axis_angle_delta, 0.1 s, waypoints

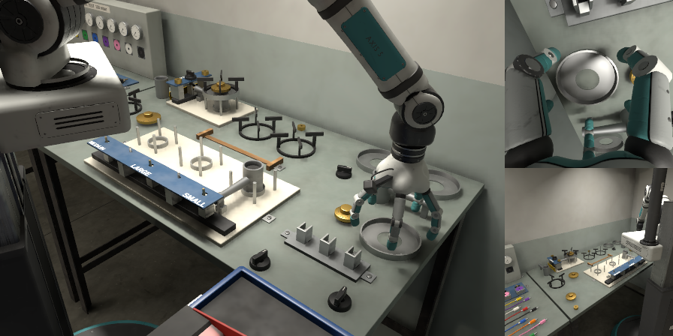R 629 -270 41, 0 1 -100, 66 75 0, 136, tips 0 -76 147, 72 -23 147, 44 62 147, -44 62 147, -72 -23 147. Base. Camera 71 -805 589, 36 78 -51, 91 -41 0

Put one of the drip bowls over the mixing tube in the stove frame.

position: -0.1 -0.3 -2.6; rotation: -0.22 -0.11 0.97 0.6; gripper: 13.7; thumb: 0.0 0.0 0.0; index: 0.0 0.0 0.0; middle: 0.0 0.0 0.0; ring: 0.0 0.0 0.0; little: 0.0 0.0 0.0
base: 0.0 0.0 0.0
